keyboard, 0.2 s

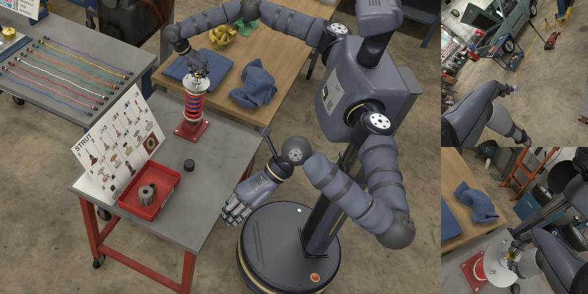R 37 1179 1400, 0 100 0, 100 0 -2, 13, tips 14 33 124, 24 61 125, 6 61 125, -10 43 56, -22 42 51. L 172 960 626, 0 100 0, 87 0 50, 96, tips 15 12 123, 21 -106 124, 4 -106 125, -13 -107 122, -28 -104 102. Base. Camera 1512, 9 76 65, 99 -11 0

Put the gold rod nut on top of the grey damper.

R> f2 x13
